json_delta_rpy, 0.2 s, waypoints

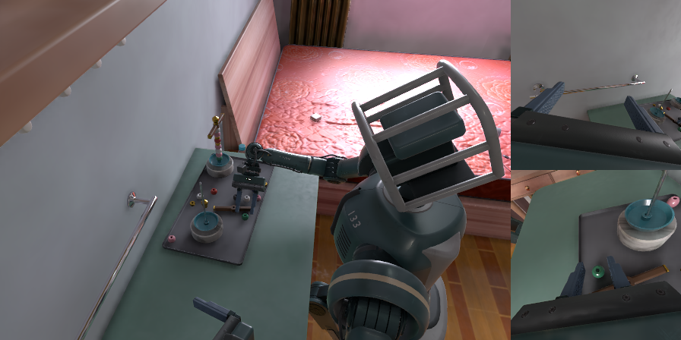R 470 -163 828, -11 76 -64, 99 15 0, 41. L 367 394 1157, 98 -16 -14, -19 -97 -16, 110. Base. Camera 151 594 1769, 26 -69 -68, -94 -34 0

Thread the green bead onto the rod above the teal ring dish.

{"right": {"position": {"x": 0.1, "y": 0.1, "z": -15.9}, "rotation": {"roll": 0.0, "pitch": 0.0, "yaw": -0.1}}, "left": {"position": {"x": 0.1, "y": 0.0, "z": 0.0}}, "base": {"forward": -0.2, "left": -0.3, "turn_left": 0.0}}
